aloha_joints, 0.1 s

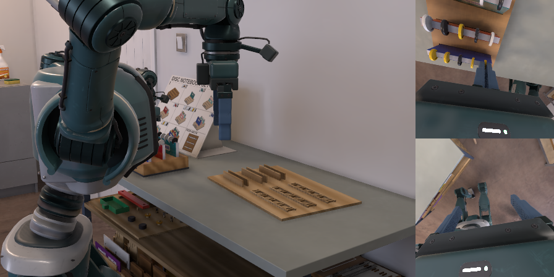R joints -13 134 49 123 -39 87 -124, 290 -200 339, 0 0 -100, 0 -100 0, 110. L joints 77 134 -88 109 -84 80 5, 111 614 116, -1 1 -100, 51 -86 -1, 3. Torso joints 353. Base. Camera 203 -1163 546, 6 97 -23, 100 -6 0
[1.336, 2.336, -1.534, 1.894, -1.467, 1.398, 0.084, 0.03, -0.221, 2.332, 0.852, 2.148, -0.682, 1.526, -2.159, 1.00, 0.353, 0.000, 0.000, 0.000]

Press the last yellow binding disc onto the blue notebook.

[1.329, 2.340, -1.512, 1.894, -1.456, 1.414, 0.083, 0.00, -0.221, 2.330, 0.851, 2.150, -0.683, 1.525, -2.159, 1.00, 0.353, 0.000, 0.000, 0.000]
